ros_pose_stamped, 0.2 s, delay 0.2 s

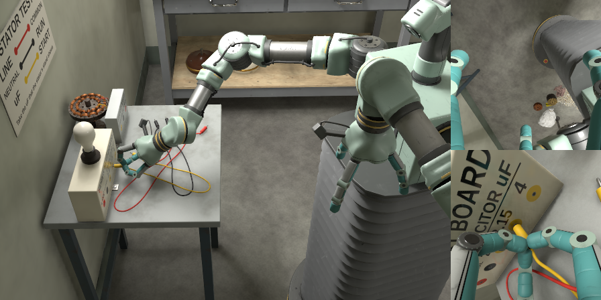R 737 -351 47, 77 -23 -59, -57 17 -80, 2, tips 0 -6 130, 10 4 133, -9 4 133. L 306 230 426, 0 0 -100, 0 -100 0, 142, tips 0 82 147, 71 -41 147, -71 -41 147. Base. Camera 737 810 1160, -20 -70 -69, -96 29 -2
right_pose: {position: {x: 0.7372, y: -0.3511, z: 0.0470}, orientation: {x: -0.532, y: 0.717, z: -0.362, w: 0.268}}
right_gripper: {position: 0.0019}
right_thumb: {thumb_x: 0.0000, thumb_y: -0.0064, thumb_z: 0.1298}
right_index: {index_x: 0.0098, index_y: 0.0043, index_z: 0.1327}
right_middle: {middle_x: -0.0089, middle_y: 0.0041, middle_z: 0.1327}
left_pose: {position: {x: 0.3064, y: 0.2298, z: 0.4259}, orientation: {x: 1.000, y: 0.000, z: -0.001, w: 0.001}}
left_gripper: {position: 0.1421}
left_thumb: {thumb_x: 0.0000, thumb_y: 0.0820, thumb_z: 0.1466}
left_index: {index_x: 0.0711, index_y: -0.0411, index_z: 0.1465}
left_middle: {middle_x: -0.0711, middle_y: -0.0410, middle_z: 0.1465}
base: {forward: 0.0000, left: 0.0000, turn_left: 0.000}

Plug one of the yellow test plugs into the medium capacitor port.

right_pose: {position: {x: 0.7559, y: -0.3563, z: 0.0477}, orientation: {x: -0.516, y: 0.696, z: -0.402, w: 0.297}}
right_gripper: {position: 0.0000}
right_thumb: {thumb_x: 0.0000, thumb_y: -0.0055, thumb_z: 0.1294}
right_index: {index_x: 0.0023, index_y: 0.0010, index_z: 0.1279}
right_middle: {middle_x: -0.0009, middle_y: 0.0009, middle_z: 0.1280}
left_pose: {position: {x: 0.3065, y: 0.2297, z: 0.4258}, orientation: {x: 1.000, y: 0.000, z: -0.001, w: 0.000}}
base: {forward: 0.0000, left: 0.0001, turn_left: 0.000}
